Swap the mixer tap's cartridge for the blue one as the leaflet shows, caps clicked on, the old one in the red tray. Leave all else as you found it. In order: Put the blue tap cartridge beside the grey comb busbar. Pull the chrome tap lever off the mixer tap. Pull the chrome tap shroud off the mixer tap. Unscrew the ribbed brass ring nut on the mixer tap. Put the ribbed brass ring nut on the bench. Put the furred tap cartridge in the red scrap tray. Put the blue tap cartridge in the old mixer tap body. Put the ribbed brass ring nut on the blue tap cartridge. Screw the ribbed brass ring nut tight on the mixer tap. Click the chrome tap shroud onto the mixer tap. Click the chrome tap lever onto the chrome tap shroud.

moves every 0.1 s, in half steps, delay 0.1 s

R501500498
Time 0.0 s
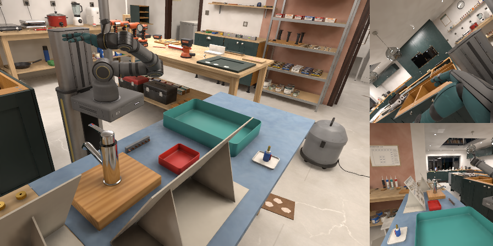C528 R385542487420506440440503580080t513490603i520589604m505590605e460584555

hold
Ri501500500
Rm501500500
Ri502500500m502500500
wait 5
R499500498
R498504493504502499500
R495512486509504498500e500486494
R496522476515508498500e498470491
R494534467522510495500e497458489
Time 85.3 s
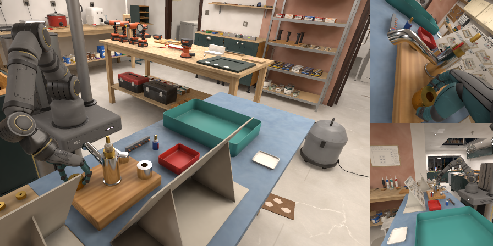C528 R423624382500600500599500513039t514513604i521565605m505564606e380535439

Rt499493500i500507500
hold
hold
hold
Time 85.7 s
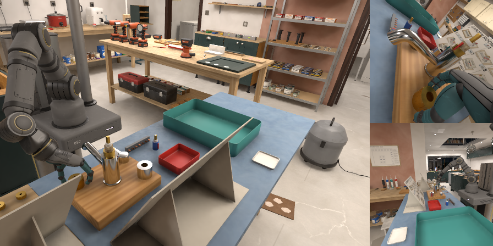C528 R423624382501600500599500513056t513505604i520573605m505574606e380535439

hold
R502498501
R502490501
R500474500
R500456500500504500500
R500438500499512498500
R500428500497528495500
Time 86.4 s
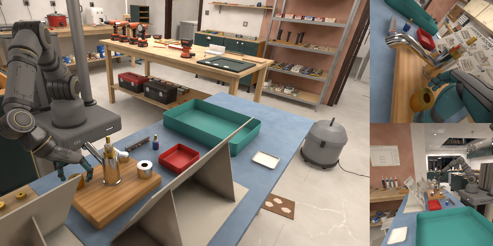C528 R423619382501600500599499512056t513505604i520573605m505574606e380532442

R500424500494552492500
R498426499492570490500
R499432502493584486500
R498438501494590484500
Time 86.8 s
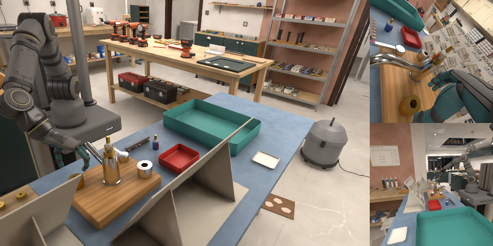C528 R423607382504600496598495482056t513505604i520573605m505574606e379526456

R499444502494592482500
R499448502497594481500
R501452504497594479500
R503454505500592477500
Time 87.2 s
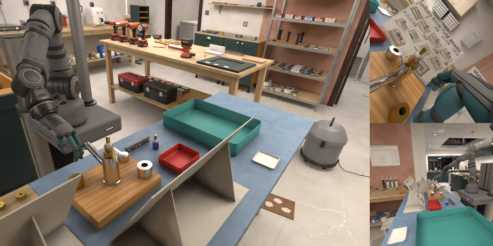C528 R423598382511599489574485435056t513505604i520573605m505574606e379522473

R507454506500588475500
R511454507501586473500
R516454510504588470500e591522588
R521460514506590470500
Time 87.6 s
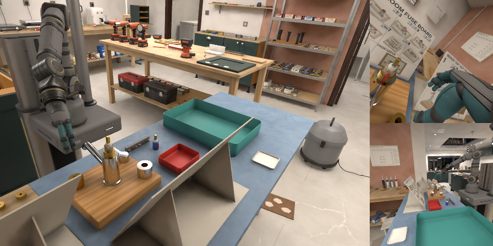C528 R424591383516597483536478409056t513505604i520573605m505574606e381522483

R528470520508592469500
R533480523511590468500
R539484527511590466500
R544486530512586464500
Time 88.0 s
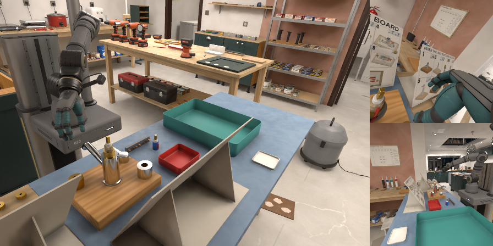C528 R429584387524594475476481405056t513505604i520573605m505574606e410536501

R551490536513578466500
R554496539512568470500
R551498536509548480500
R544500530505530487500
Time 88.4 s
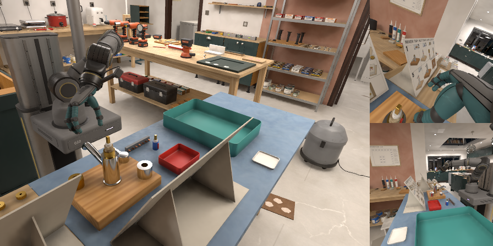C528 R437582393529591470435496424056t513505604i520573605m505574606e423550505

R528502518
R513500507501506496500
R504500501
hold
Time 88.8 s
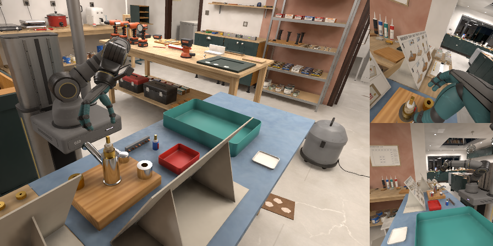C528 R442582396530590468428500431056t513505604i520573605m505574606e425553506

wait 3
R499500496
hold
hold
R499500498
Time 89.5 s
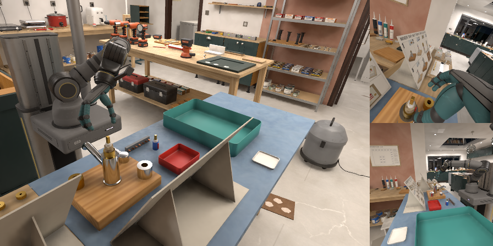C528 R442582396530590468428500431056t513505604i520573605m505574606e425553506

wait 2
R499502498t500501500m500499500
R504512493t500505500i500495500m500495500
R507526487
R515546481i499498500m500498499
R518558478t500512499i499495500m500495499
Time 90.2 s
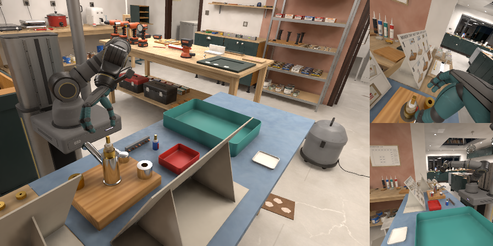C528 R443586395530590468428500431047t513509604i520569605m505570605e426553505

R518558480t500503500i500498500m500498500
R515550481t500499500i500499500m500499500
R512538487i500502500
R509528490m500501500
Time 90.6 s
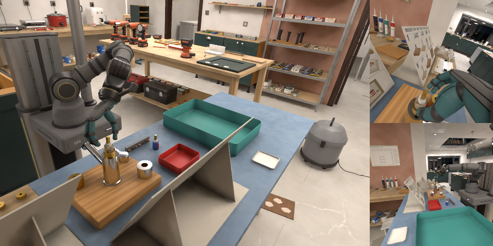C528 R445594392530590468428500431042t513512604i520567605m505568605e428555503

Ri500501500
hold
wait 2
Rt500506500i500495500m500495500
Rt500512500i500489500m500489500
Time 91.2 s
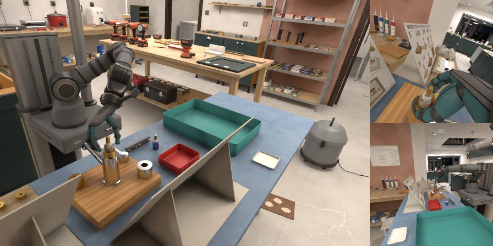C528 R446597391530590468428500431045t513510604i520569605m505568605e429556502

Rt500512500i500488500m500488500
Rt500511500i500487500m500488500
Rt500501500i500498500m500499500
Rt501507498i500496499m500497499
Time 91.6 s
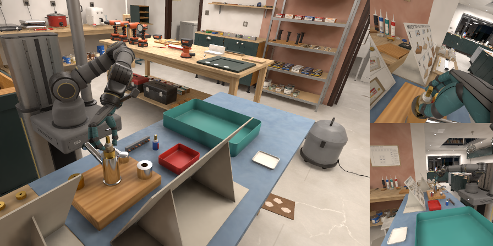C528 R446597391530590468428500431021t513522605i520556606m505555605e429556502

Rt501514495i499494497m500495497
Rt502518494i499491497m500492497
R501492498
R499480498i499490497m499492497
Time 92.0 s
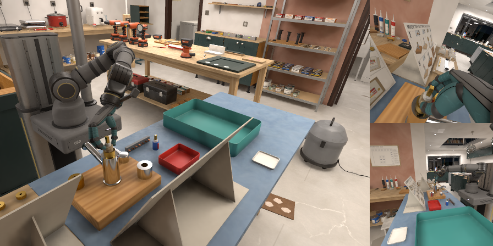C528 R446597391530590468428500431018t513524604i520556605m505555604e429556502

R499466498
R499456498e497492497
R507454504500498500500e496494499
R519456513e497500505
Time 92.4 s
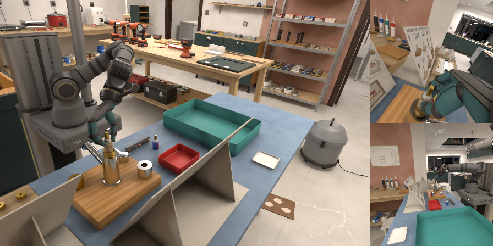C528 R446592391530590468428500431017t513524604i521555605m505554604e429555501

R540468529500494500500e496504515
R563484545501490502500
R583502561501484502500
R593518570503476503500
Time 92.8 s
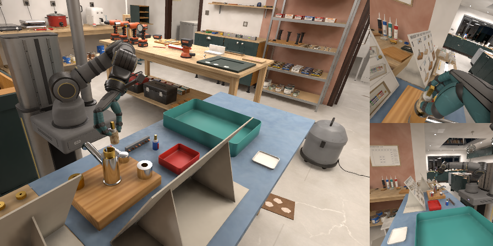C528 R453586397531590470431500428017t513524604i521555605m505554604e428556505

R597526573503468503500
R595530572503464505500
R595532570503460505500
R593534570503460503500
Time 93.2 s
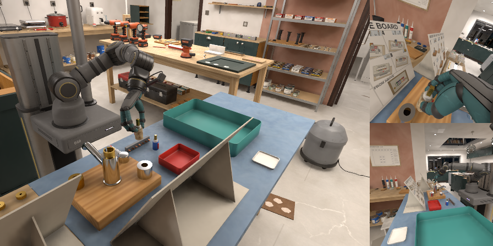C528 R468590408533591476442499419017t513524604i521555605m505554604e426557509

R592538567504460501500
R591544569504462501500
R588554566502464501500
R585568564500468500500
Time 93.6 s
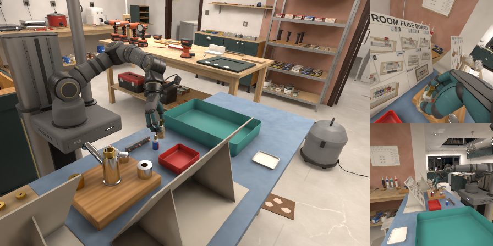C528 R483596420536592485462500408017t513525604i521555605m505554604e424558512

R569582551501476498500e512536511
R551590536501484498500
R530586520
R514572510
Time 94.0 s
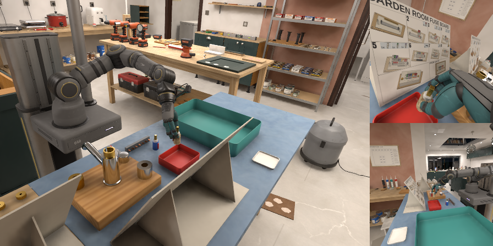C528 R496609430538592490476500403017t513525604i521555605m505554604e425563514

R503550503
hold
hold
hold
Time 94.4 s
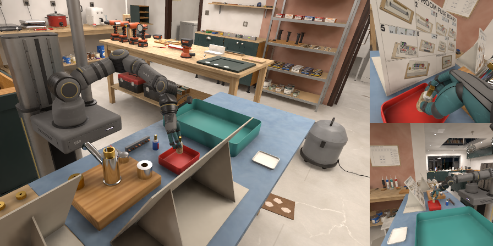C528 R498619431538592491478500402017t513525604i521555605m505554604e427567515

R499500498
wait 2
R499504498
R499508498
R499512498t501515495i497489497m501493497
R499512498e501496496
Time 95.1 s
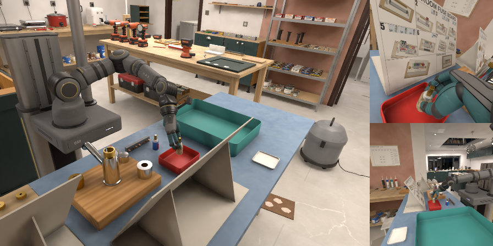C528 R498620431538592491478500402017t513525604i521555605m505554604e427567515

R499512498e502492494
R499512498e500490494
R499514498
R499514498
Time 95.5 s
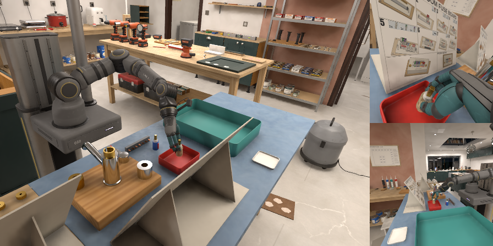C528 R498622431538592491478500402018t513524604i519555605m506554604e427566514

R501512498
R501512498
R501514498
R499514498
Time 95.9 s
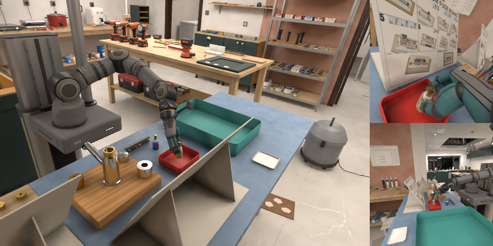C528 R498624431538592491478500402018t512524604i519555605m506554604e427567514

R499514498
R498512499
R498512499
R498512499
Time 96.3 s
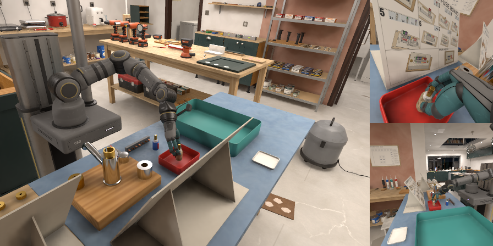C528 R498627431538592491478500402018t512524604i519555605m506554604e428568514

R501514498
R501514498
R501514498
R499512498e501494496
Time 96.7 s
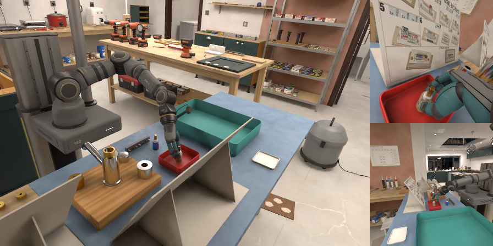C528 R498629431538592491478500402018t512524604i519555605m506554604e428569514

R499500498e500500500
R499498498
hold
hold
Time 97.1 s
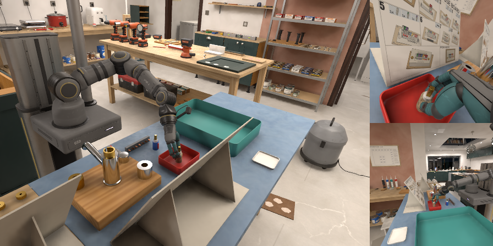C528 R498630431538592491478500402018t513524604i519555605m506554604e428569514

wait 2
Ri499491497m499494498
Rt501508498i500496499m500497499
Rt500499500i499500500m501500500
Ri500501500m501501500
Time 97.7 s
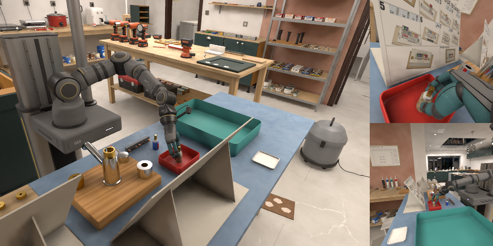C528 R498630431538592491478500402018t512523604i520555605m505554604e428569514

Rt500498500i499502500m500502500
Rt500498500i500502500m500503500
Rt500497500i500503500m500504500
R499498498t500491500i500509500m500509500
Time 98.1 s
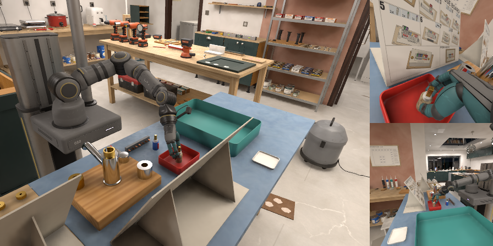C528 R498630431538592491478500402024t512520604i519558605m506557604e428569514

Rt500488501i500512500m500513501
Rm499511501
Ri501506500
hold
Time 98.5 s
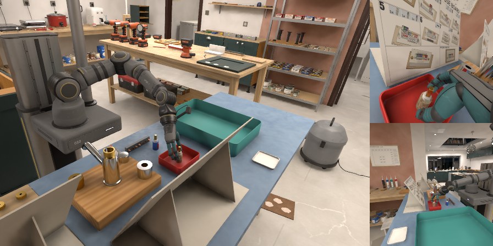C528 R498629431538592491478500402046t512510605i519569605m506569605e428569514

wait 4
R499498498
R499486498
R499468498
R500442500502502501500
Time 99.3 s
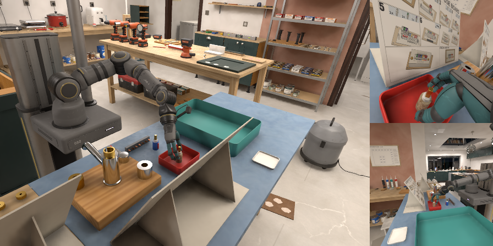C528 R498628431538592491478500402049t512508605i520570605m505570605e428568514

R500420500
R493414504507510506500
R480422513510518511500
R466442526516532519500
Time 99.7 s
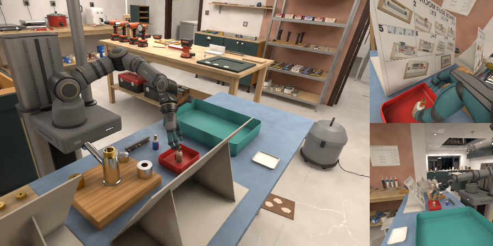C528 R497615432536593492473502404049t512508605i520570605m505570605e426564514

R452462541520544526500
R442482549523556531500
R436498554522560535500
R434508555518560536500
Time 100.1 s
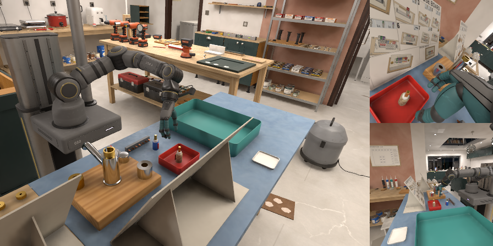C528 R488610440519598496447507415049t512508605i520570605m505570605e427564512

R433516557516556533500
R437518552511544528500e501498498
R445518545508530519500e490488508
R458512533503516511500e484484512
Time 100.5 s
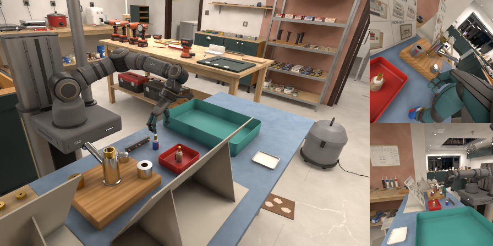C528 R477613449503600499426502433049t512508605i520570605m505570605e428564512

hold
R490504506
hold
hold
